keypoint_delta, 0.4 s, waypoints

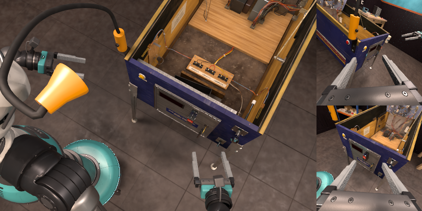R 164 794 108, 1 56 83, 100 -2 0, 80. L -273 813 427, 94 33 0, 14 -41 -90, 80. Camera 1695, 1 94 33, 100 -1 0

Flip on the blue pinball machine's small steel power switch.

R500553500500499500500499500 L500552500500501500500501500
